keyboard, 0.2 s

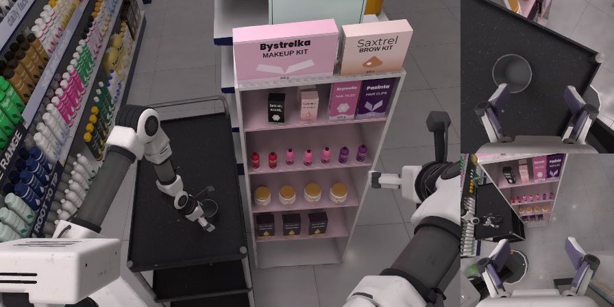R 254 549 382, 0 76 65, 100 4 -4, 96. L -208 1169 684, 32 93 16, 45 0 -89, 96. Camera 2107, -8 76 64, 99 10 0

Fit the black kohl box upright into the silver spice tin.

L> a11 r3 w28 q5 l1
